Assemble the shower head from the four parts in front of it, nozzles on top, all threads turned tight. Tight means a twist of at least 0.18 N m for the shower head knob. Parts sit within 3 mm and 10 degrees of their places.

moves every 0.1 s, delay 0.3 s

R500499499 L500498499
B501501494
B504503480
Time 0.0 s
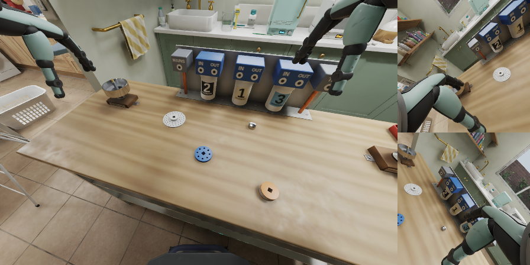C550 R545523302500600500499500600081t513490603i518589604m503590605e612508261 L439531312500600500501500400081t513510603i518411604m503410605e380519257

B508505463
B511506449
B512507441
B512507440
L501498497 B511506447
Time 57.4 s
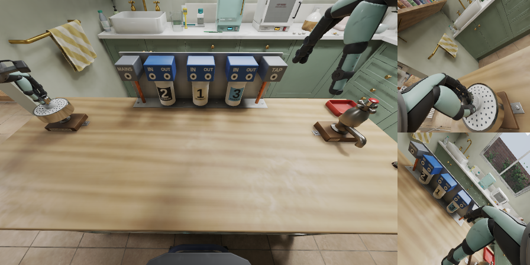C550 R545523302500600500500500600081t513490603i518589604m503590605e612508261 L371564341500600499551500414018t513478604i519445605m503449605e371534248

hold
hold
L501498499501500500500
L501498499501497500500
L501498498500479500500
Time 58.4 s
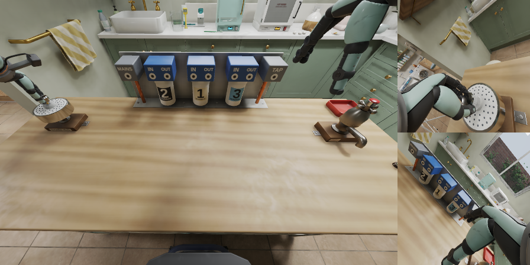C550 R545523302500600500500500600081t513490603i518589604m503590605e612508261 L371564340501600500585499448018t513478604i519445605m503449605e375535256

L500497498500498501500
hold
hold
hold
hold
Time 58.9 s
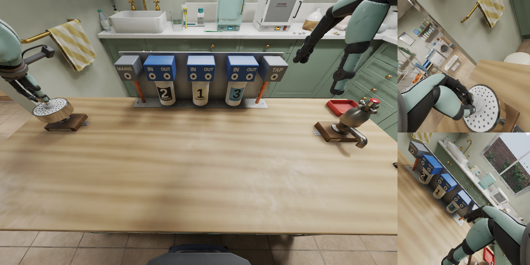C550 R545523302500600500500500600081t513490603i518589604m503590605e612508261 L371564340500600501596501472018t513478604i519445605m503449605e378535261

L501499498
L501500498
L501501499499500499500
L501501499
L501502499500500500500
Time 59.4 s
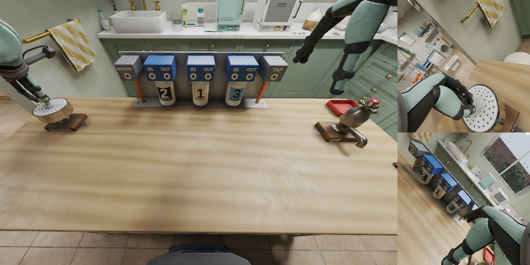C550 R545523302500600500500500600081t513490603i518589604m503590605e612508261 L371564340499600501596501472018t513478604i519445605m503449605e377535261

hold
hold
hold
L500500500
L501500499
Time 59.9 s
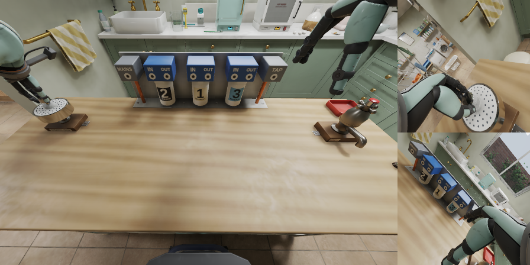C550 R545523302500600500500500600081t513490603i518589604m503590605e612508261 L371564340500600500596500472018t513478604i519445605m503449605e377536261

L501500499
L501499498
hold
L500499498
L499497498
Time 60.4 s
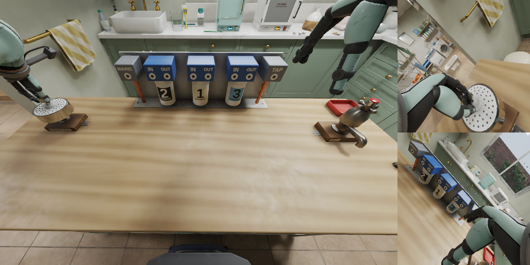C550 R545523302500600500500500600081t513490603i518589604m503590605e612508261 L371564340500600500596500472018t513478604i519445605m503449605e378536261

L500498498
L500500499
L500501499
L501501499
L502501499
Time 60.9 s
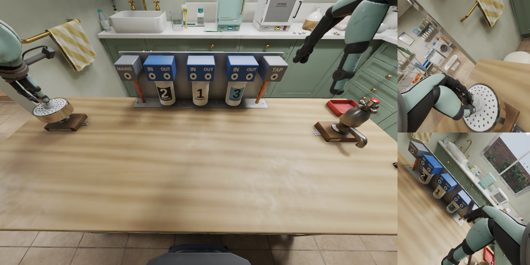C550 R545523302500600500500500600081t513490603i518589604m503590605e612508261 L371564340500600500596500472018t513478604i519445605m503449605e377535261

L501501499
L501501499
L502502499
hold
L501503499
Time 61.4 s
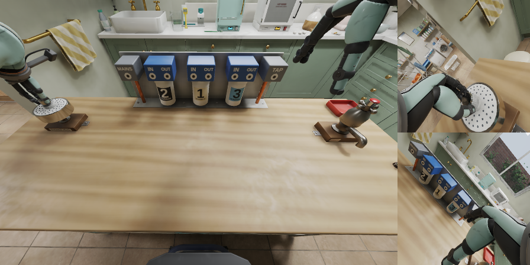C550 R545523302500600500500500600081t513490603i518589604m503590605e612508261 L371566340500600500596500472018t512477604i519445605m503449605e377536261

Lt502485496m500504498
hold
hold
L500502499
hold
L500499499
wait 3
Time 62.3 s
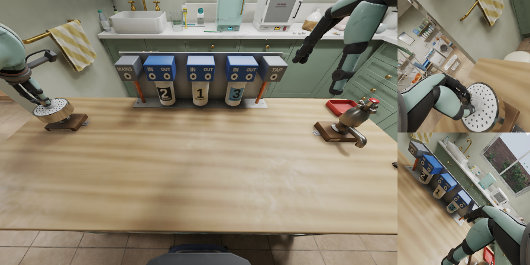C550 R545523302500600500500500600081t513490603i518589604m503590605e612508261 L370566340500600500596500472018t512477604i519445605m503449605e377536261

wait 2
L501500499
L501501499500502501500
L501501499500519500500
L500501499500539499500
L500501499500548500500
R500499499 L501500499500548501500
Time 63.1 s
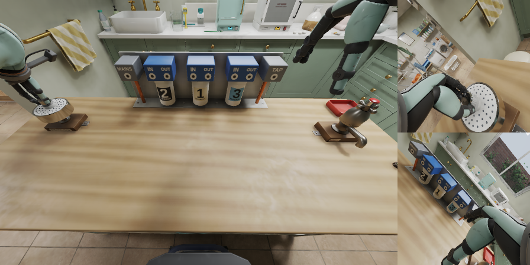C550 R545523302500600500500500600081t513490603i518589604m503590605e612508261 L370566340500600500594500467018t512477604i519445605m503449605e376536258

L501498499501532500500
L501496498501513500500
L502494498500503500500
hold
hold
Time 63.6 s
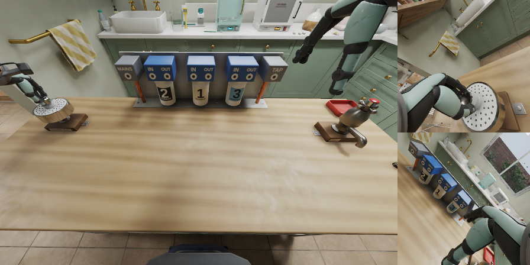C550 R545523302500600500499500600081t513490603i518589604m503590605e612508261 L370566340500600500551500414018t513477604i519444606m503449605e371535247

hold
L504495498t501491497i499510497m500502499
L506495498t500499500i500502500m500501500
L507495497t500501500i500499500m500499500
L509495496t500502500
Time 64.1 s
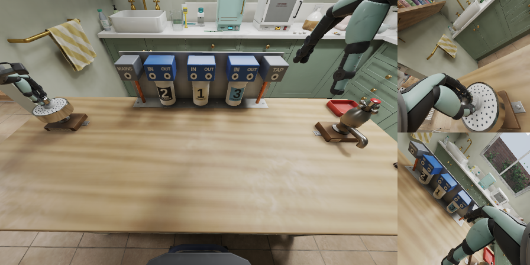C550 R545523302500600500500500600081t513490603i518589604m503590605e613508260 L371565340500600500551500414018t513477604i518444606m503448605e371535246

L515496497t500503500i500500499m500500499
L521497498t500504500i500501499m501501498
L521498496t500507500i500497499m501499497
L517498493i499495499m502503496
L511498488i499497500m502508496
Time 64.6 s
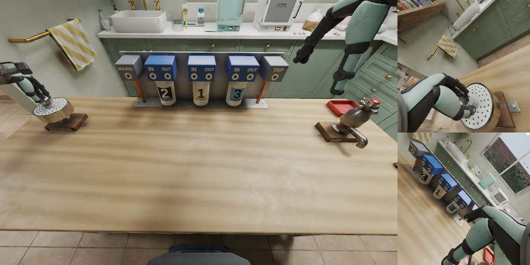C550 R545523302500600500500500600081t513490603i518589604m503590605e613508260 L376565339500600500551500414030t513479604i519440606m500433608e372534247

L505498485m502509497
L499498485m501510497
L493498485m500509498
L486499485m499505499
L481501488m498502501
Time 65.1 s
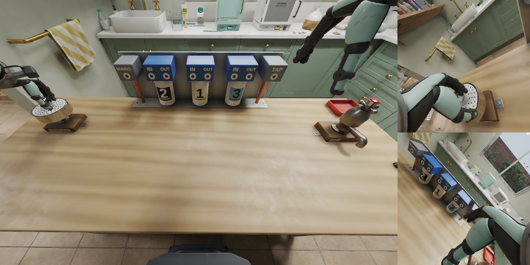C550 R545523302500600500499500600081t513490603i518589604m503590605e612508260 L380565335500600501550501413036t513485604i518436605m506436604e370532243

L481502493m498500501
L484501499m499498502
L487500504m500496502
L490500508i500494500
L495500510i500492501m500497501
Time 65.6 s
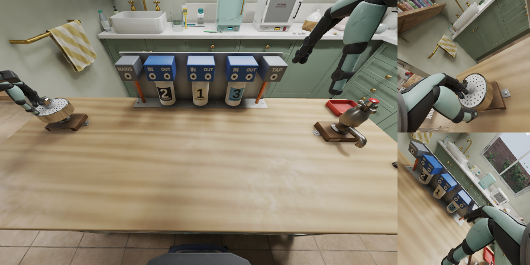C550 R545523302500600500499500600081t513490603i518589604m503590605e612508261 L372565331500600501550501413032t512485604i518441605m504441604e369528237

L500500512i501490501
L507499514i501489501
L515499515i502492501
L520498511
L521497505i501502500
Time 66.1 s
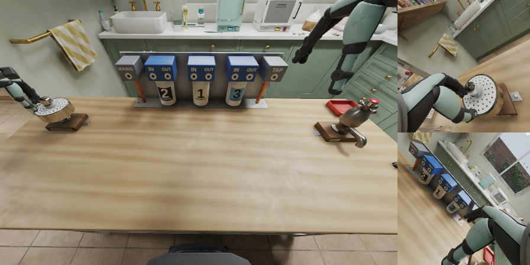C550 R545523302500600500500500600081t513490603i518589604m503590605e613508261 L370565336500600500551500414036t513485604i516436605m504437605e370531241

L518497498i500504500
L514498493i500505499m501507498
L510498489m500509498
L506498487i500502500m500510498
L500498485m499510498
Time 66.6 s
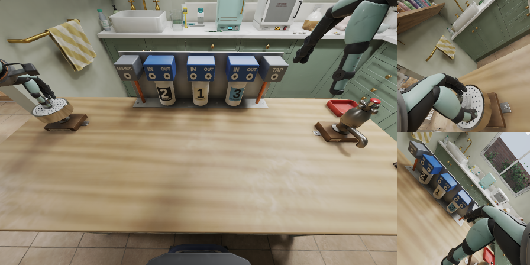C550 R545523302500600500500500600081t513490603i518589604m503590605e612508260 L379565339500600500550500414041t513485604i518434606m504430606e371534246

L494498485m499507498
L487498486
L482500488m498501500
L481502493m499498501
L483501499m499496502
